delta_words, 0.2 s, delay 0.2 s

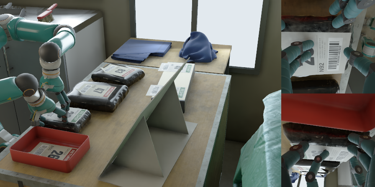R -332 654 1096, 13 85 51, -99 6 14, 70, tips 0 -44 146, 12 43 146, -12 43 147. L -346 646 1157, -10 99 2, -95 -10 31, 56, tips 0 37 146, 12 -33 147, -12 -39 146. Base. Camera 713, -1 45 89, 100 3 0

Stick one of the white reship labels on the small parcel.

R left 1 down 10 tipnear 1 tipleft 1 close 25t500512500i500484500m500488500 L left 1 up 29 away 2 tipaway 1 ccw 1 tipleft 2 open 14t500507500i500491500m500495500 B500500500
